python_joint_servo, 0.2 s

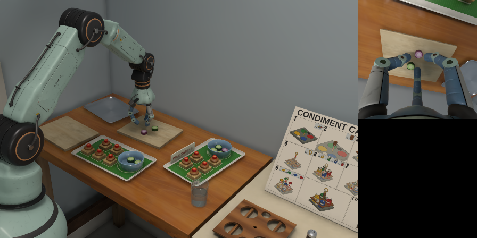R joints -4 34 86 -2 50 -69, 541 35 879, 0 -1 -100, 27 96 -1, 33, tips 0 -24 146, 21 12 147, -21 12 147. Torso joints 236. Base. Camera -535 -900 1663, 72 51 -48, 59 -81 3
arm.servo_j([-0.069, 0.598, 1.506, -0.033, 0.869, -1.206])
arm.gripper.move(0.033)
arm.move_thumb(0.000, -0.024, 0.146)
arm.move_index(0.021, 0.012, 0.147)
arm.move_middle(-0.021, 0.012, 0.147)
torso.move(0.236)
base.move(0.000, 0.000, 0.000)

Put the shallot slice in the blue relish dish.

arm.servo_j([-0.072, 0.633, 1.454, -0.022, 0.888, -1.210])
arm.move_middle(-0.021, 0.012, 0.146)
